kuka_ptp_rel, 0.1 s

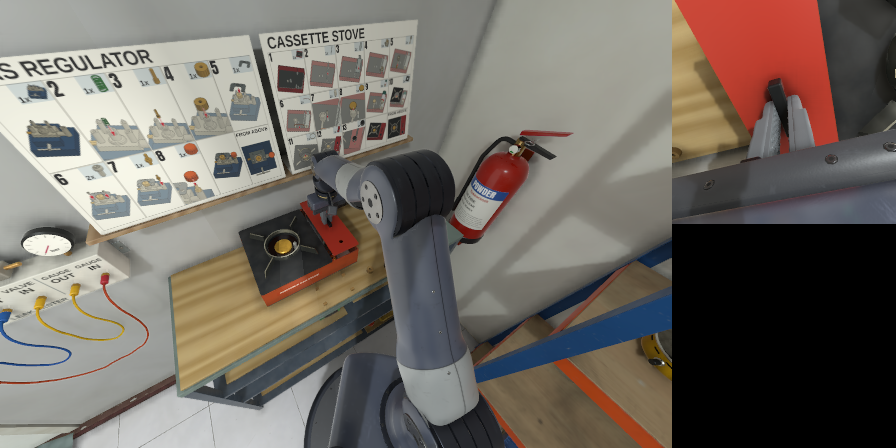R joints -35 45 65 0 66 -7, 517 321 937, 6 4 -100, -67 74 -1, 11. Torso joints 473. Base. Camera 18 173 1497, 65 15 -75, 23 -97 0

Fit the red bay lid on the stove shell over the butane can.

PTP_REL {A1 0.01, A2 0.07, A3 0.08, A4 0.00, A5 -0.15, A6 -0.01}
GRIP(0.5)
